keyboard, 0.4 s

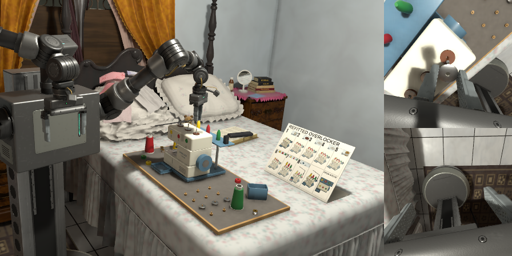R -379 410 1137, 0 100 0, -69 0 -72, 110. L 61 508 1761, 0 100 0, -44 0 -90, 30. Base. Camera 1529, 2 30 95, 100 -7 0

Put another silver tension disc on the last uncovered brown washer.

L> f20 x29
